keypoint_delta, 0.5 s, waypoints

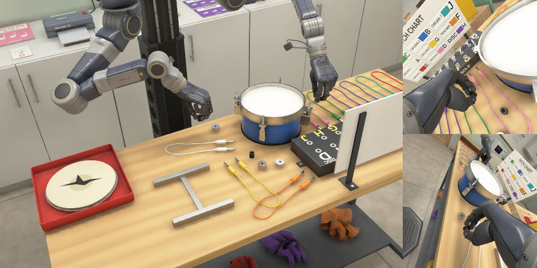R -55 794 1156, 0 100 -1, 100 0 2, 7, tips 15 36 124, 23 59 125, 6 57 125, -10 40 62, -21 40 56. L 362 798 1247, 0 100 0, -26 0 97, 6, tips 15 -36 124, 24 -58 126, 6 -57 125, -10 -40 60, -21 -40 54. Base. Camera 866, -4 60 80, 100 6 0

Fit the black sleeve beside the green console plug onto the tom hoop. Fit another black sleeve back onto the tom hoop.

R578422531517499486484499518t500509498i499494498m500495498r500501495l500501496 L462422418507501494493501505t501490496i499505498m500504498r499498497l500498496 B500500500
